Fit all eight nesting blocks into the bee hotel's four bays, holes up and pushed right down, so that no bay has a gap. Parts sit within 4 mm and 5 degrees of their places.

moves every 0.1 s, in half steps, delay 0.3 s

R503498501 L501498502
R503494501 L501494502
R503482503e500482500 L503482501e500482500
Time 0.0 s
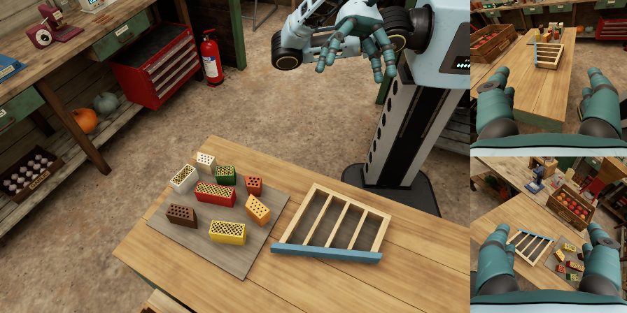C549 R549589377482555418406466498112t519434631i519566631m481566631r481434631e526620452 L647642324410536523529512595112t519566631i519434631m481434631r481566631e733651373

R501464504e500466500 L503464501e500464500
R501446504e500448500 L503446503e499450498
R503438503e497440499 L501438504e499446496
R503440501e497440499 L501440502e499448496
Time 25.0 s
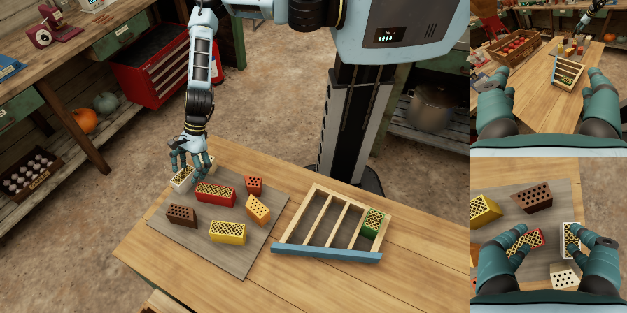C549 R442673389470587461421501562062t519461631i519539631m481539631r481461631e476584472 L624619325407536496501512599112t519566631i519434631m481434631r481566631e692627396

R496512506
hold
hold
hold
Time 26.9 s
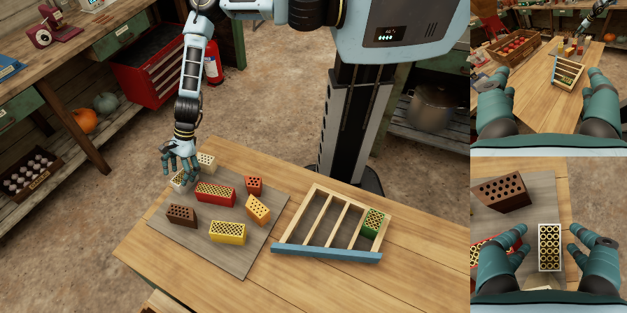C549 R433683393470587461421500561062t519461631i519539631m481539631r481461631e474586468 L624619324407536496501512599112t519566631i519434631m481434631r481566631e692627396

R501500502t500512500i500488500m500488500r500512500
R499502503
Rt500512500i500488500m500488500r500512500
Rt500512500i500487500m500488500r500512500
Rt500502500i500496499m500496499r500504499
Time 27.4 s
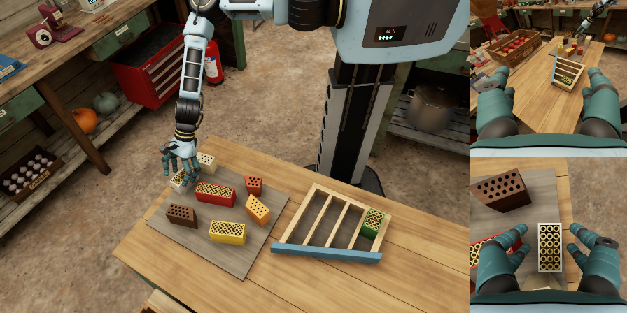C549 R433684393470587461421500561059t519463631i519537631m481537631r481463631e474586468 L624619325407536496501512599112t519566631i519434631m481434631r481566631e692627396

Rt500504499i500492498m500491498r500508498
R503500501t500505498i500489496m500486496r500514496
Rt500508497i500487495m500483495r500517495
Rr500516495
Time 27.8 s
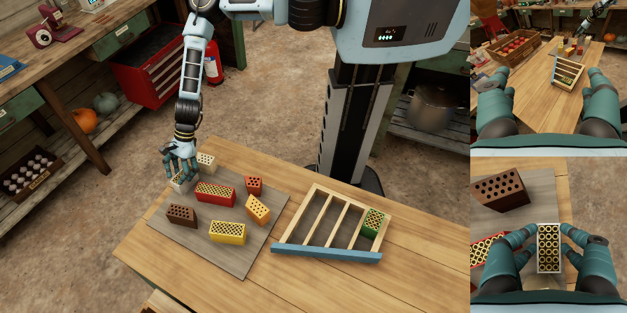C549 R433684394470587461421500561029t519477631i519523631m481527632r481474632e474586467 L624619325407536496501512599112t519566631i519434631m481434631r481566631e692627396

Rt500503499i500495498
Ri500499500
hold
hold
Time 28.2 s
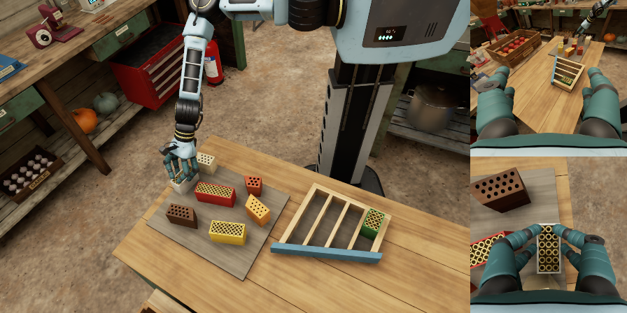C549 R433685394470587461421500561015t519482629i519513628m481526631r481474631e474586467 L624619325407536496501512599112t519566631i519434631m481434631r481566631e692627396

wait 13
R501480502
R501460502
R504428500
R512406498e522474541 Le502500499
R539406479500498500500e519480533
R569422456e512494521
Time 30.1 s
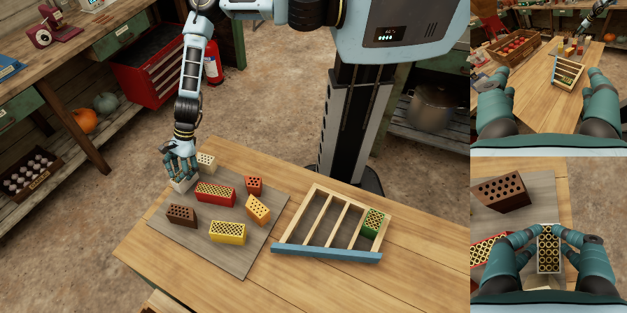C549 R433683393470587461421500561011t519484628i519511627m481526631r481475631e474585469 L624619324407536497501512599112t519566631i519434631m481434631r481566631e692627396

R594452438e498506501
R606476431
R615490430
R618496433500498500500
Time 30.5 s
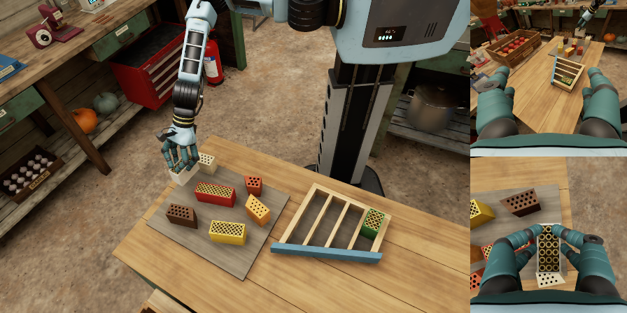C549 R439667390470587461421500561011t519484628i519511627m481526631r481475631e478581475 L624619325407536496501512599112t519566631i519434631m481434631r481566631e693627396

R621498436e473522442
R623498440
R624498444497498499500
R626496449
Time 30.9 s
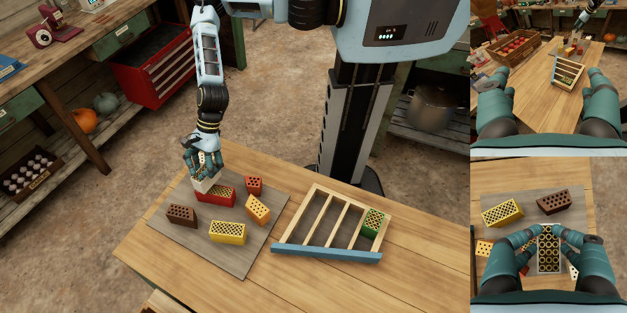C549 R458664378470587461420500561011t519484628i519511627m481526631r481475631e475583469 L624619324407536497501512599112t519566631i519434631m481434631r481566631e693626396

R628498455499498498500
R628498460
R629500463500498500500
R633498466
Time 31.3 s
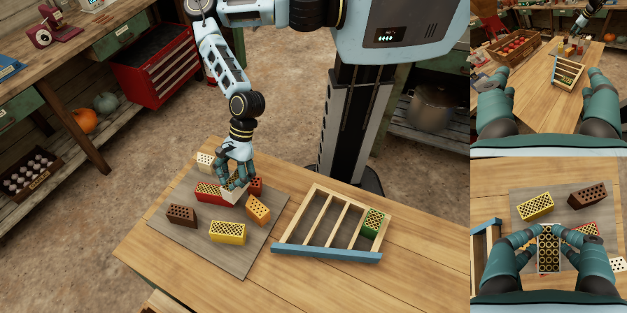C549 R477664369470587460420500560011t519484628i519511627m481526631r481475631e470587455 L624619324407536496501512599112t519566631i519434631m481434631r481566631e693627396

R635500472500498500500
R634498474e537510351
R635498478499498498500
R633498479
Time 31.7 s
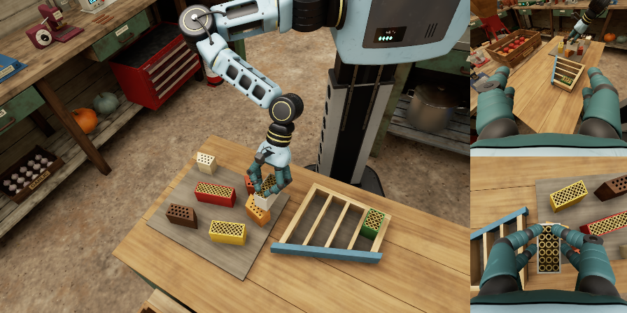C549 R503664361470586460419500559011t519484628i519511627m481526631r481475631e469588433 L624619324407536496501512599112t519566631i519434631m481434631r481566631e693627396

R628504483
R619508486
R593514490500498500500
R562518495e550512446
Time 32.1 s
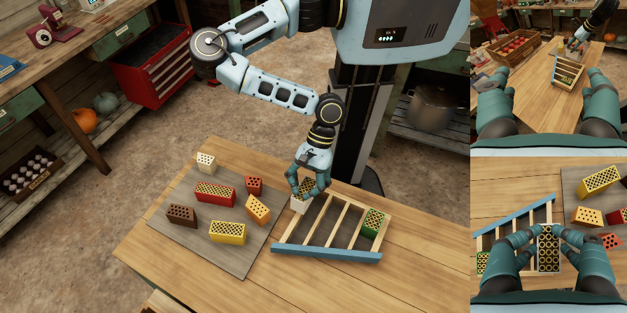C549 R527664356470586459419500559011t519484628i519511627m481526631r481475631e477591407 L624619324407536496501512599112t519566631i519434631m481434631r481566631e693627396

R532518499499498498500e527508475
R511514500
R501508502
R499504503
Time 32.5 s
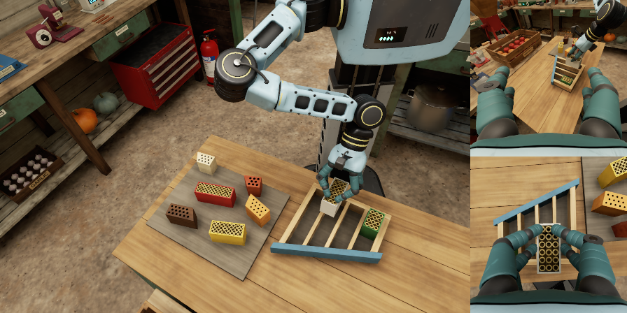C549 R545666354470586459419499558011t519484628i519511627m481526631r481475631e490595391 L624619324407536496501512599112t519566631i519434631m481434631r481566631e693627396

hold
hold
hold
hold
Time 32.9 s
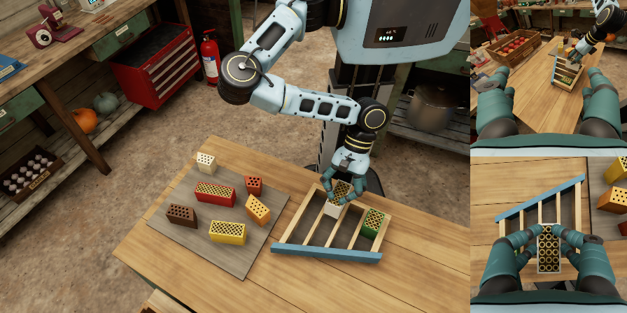C549 R546668354471587459418500558011t519484628i519511627m481526631r481475631e491596390 L624619325407536496501512599112t519566631i519434631m481434631r481566631e693627396

hold
R497500503
hold
hold
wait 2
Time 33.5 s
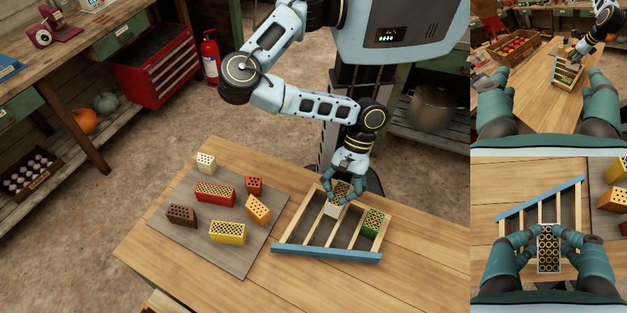C549 R546669354471587459418500558011t519484628i519511627m481526631r481475631e491596390 L624619324407536496501512599112t519566631i519434631m481434631r481566631e693627396

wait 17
R497510499502500499500
R495522498
R496532500
R496534501
R499532503
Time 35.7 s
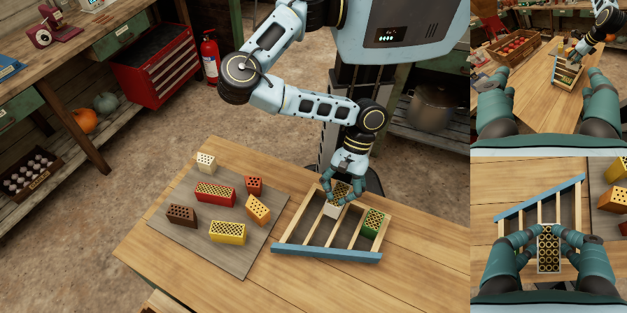C549 R546670354471587460418500558011t519484628i519511627m481526631r481475631e491596390 L624619325407536496501512599112t519566631i519434631m481434631r481566631e693627396

R499532503
R501534504
R501538504
R501538504
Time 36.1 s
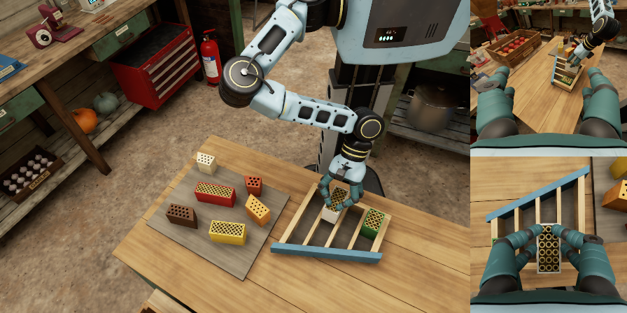C549 R545676353471587460418500558011t519484628i519511627m481526631r481475631e492598390 L624619324407536496501512599112t519566631i519434631m481434631r481566631e693627396

R500534504
R500520504
R500510504
R501502502
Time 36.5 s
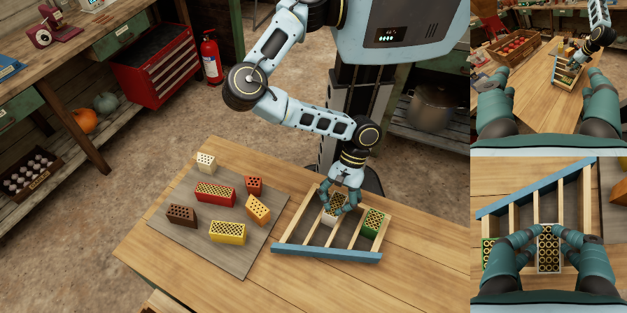C549 R546683354471587460418500558011t519484628i519511627m481526631r481475631e493602390 L624619324407536496501512599112t519566631i519434631m481434631r481566631e693627396

hold
hold
hold
hold
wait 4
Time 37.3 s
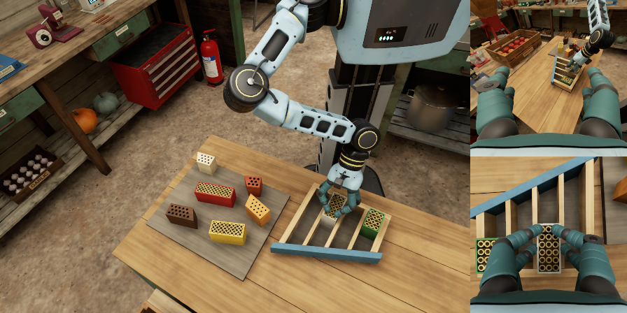C549 R546685354472587460418500558011t519484628i519511627m481526631r481475631e494603390 L624619324407536496501512599112t519566631i519434631m481434631r481566631e693627396

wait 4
Rt500499500m500485495r500515496
Rt500495501i500506502m500491497r500509498
Rt500489503i500514504m500500499r500500499
Rt500487503i500519504m500504500r500495500
Rt500490502m500505501r500495501
Rr500495501
Rm500502500r500498500
Rr500499500
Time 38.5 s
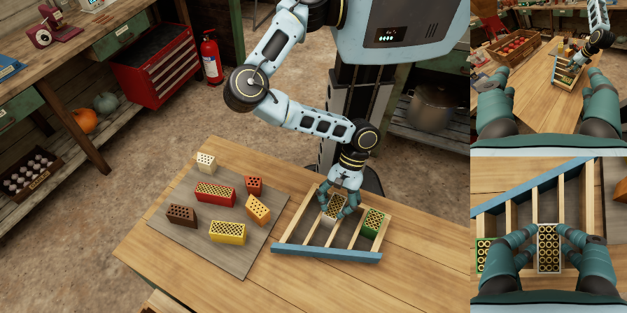C549 R546685354472587460418500558030t519475631i519521630m481528631r481473631e494603390 L624619324407536496501512599112t519566631i519434631m481434631r481566631e693627396

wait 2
R499484503t500492500i500508500m500508500r500492500
R499466503t500491500i500509500
R490442502502504499500
R478430504504512499500m500504500
